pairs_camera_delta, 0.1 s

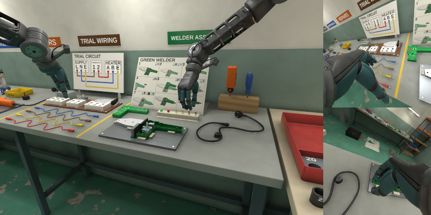R 120 -9 798, 11 94 31, -62 31 -72, 24, tips 15 27 125, 24 65 126, 6 67 125, -10 40 66. L -382 -65 779, 18 89 42, 37 33 -87, 96, tips 15 12 123, 21 -106 124, 4 -106 125, -13 -107 122. Base. Camera 399, -4 -93 -36

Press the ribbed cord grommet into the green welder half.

R: position x=+54 y=+5 z=+13 rotation rx=-0.7 ry=+3.7 rz=+0.2 grip=-13 thumb thumb_x=+1 thumb_y=+11 thumb_z=-3 index index_x=-1 index_y=-6 index_z=-2 middle middle_x=+0 middle_y=-6 middle_z=-2 ring ring_x=+0 ring_y=+0 ring_z=-3 | L: position x=+0 y=+0 z=+0
